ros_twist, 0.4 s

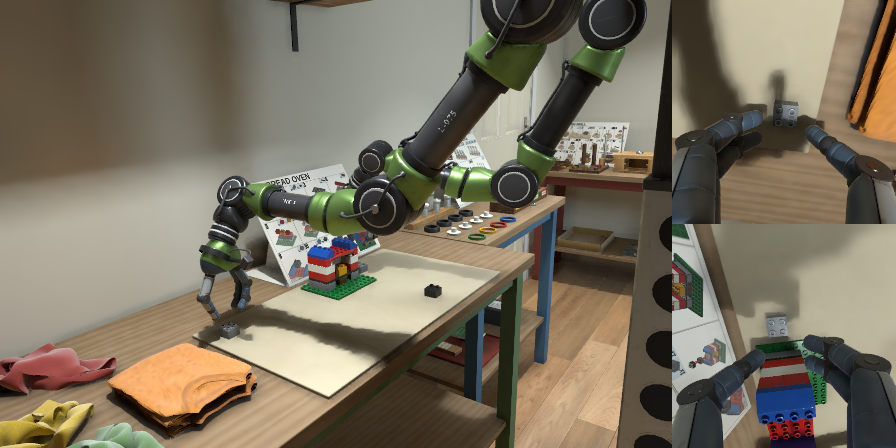R 637 -88 909, -2 0 -100, -100 4 2, 39, tips 0 -28 145, 12 28 146, -12 28 146. L 645 370 871, 0 -3 -100, -2 100 -3, 43, tips 0 31 145, 12 -30 146, -12 -29 146. Base. Camera -192 996 1317, 62 -74 -26, -77 -63 -4

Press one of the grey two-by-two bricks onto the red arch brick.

right_twist: {linear: {x: 0.003, y: -0.007, z: -0.050}, angular: {x: 0.00, y: 0.00, z: 0.00}}
right_gripper: {position: 0.042}
right_thumb: {thumb_x: 0.000, thumb_y: 0.000, thumb_z: 0.000}
right_index: {index_x: 0.000, index_y: 0.000, index_z: 0.000}
right_middle: {middle_x: 0.000, middle_y: 0.000, middle_z: 0.000}
left_twist: {linear: {x: -0.001, y: 0.000, z: 0.001}, angular: {x: 0.00, y: 0.00, z: 0.00}}
left_gripper: {position: 0.043}
left_thumb: {thumb_x: 0.000, thumb_y: 0.000, thumb_z: 0.000}
left_index: {index_x: 0.000, index_y: 0.000, index_z: 0.000}
left_middle: {middle_x: 0.000, middle_y: 0.000, middle_z: 0.000}
cmd_vel: {linear: {x: 0.000, y: 0.000}, angular: {z: -0.002}}
